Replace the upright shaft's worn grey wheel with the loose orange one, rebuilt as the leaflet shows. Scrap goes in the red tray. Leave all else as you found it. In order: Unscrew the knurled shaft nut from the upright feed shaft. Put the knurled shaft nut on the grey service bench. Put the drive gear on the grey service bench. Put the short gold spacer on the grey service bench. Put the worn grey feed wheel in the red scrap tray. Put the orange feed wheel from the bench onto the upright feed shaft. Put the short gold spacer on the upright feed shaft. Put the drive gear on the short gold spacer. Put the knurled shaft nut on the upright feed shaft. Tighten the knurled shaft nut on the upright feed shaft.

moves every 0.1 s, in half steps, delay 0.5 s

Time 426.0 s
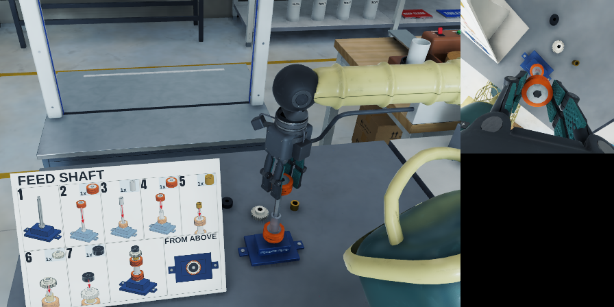C537 R533655432500600500578500563048e653599441

hold
R500508500
R500522500e498514508
R500538500
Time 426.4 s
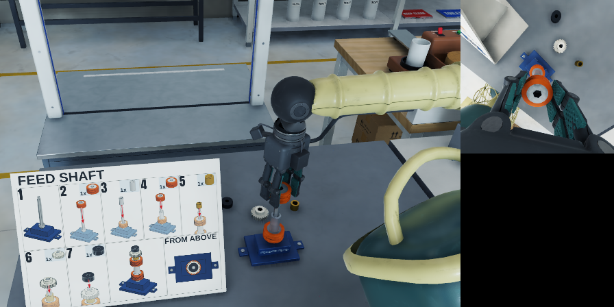C537 R533660432500600500578500563048e653600441

R500550500
R500544500
R500534500
R500524500
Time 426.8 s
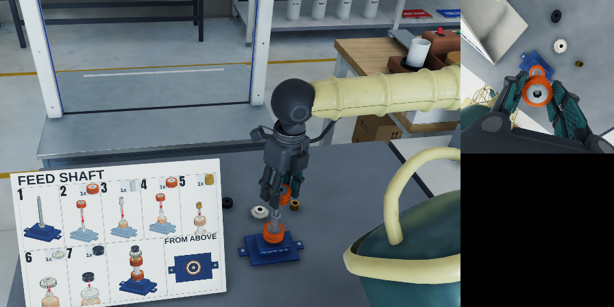C537 R533661432500600500578500563048e653600441

R500518500
hold
R500502500
hold
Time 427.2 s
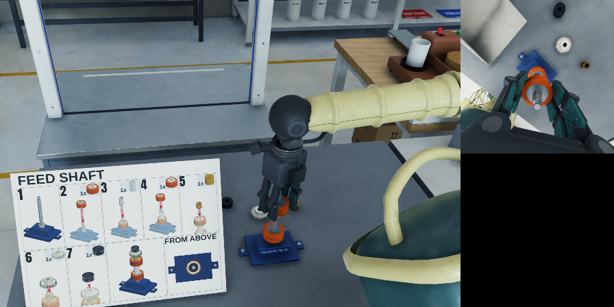C537 R533670432500600500578500563048e653604444

hold
R500504500500500500516
hold
hold
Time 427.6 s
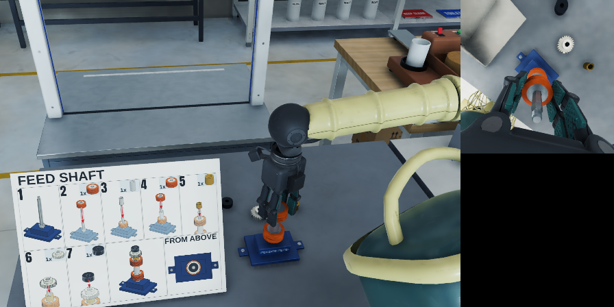C537 R533674432500600500578500563048e653605444

hold
hold
hold
hold
R499482498
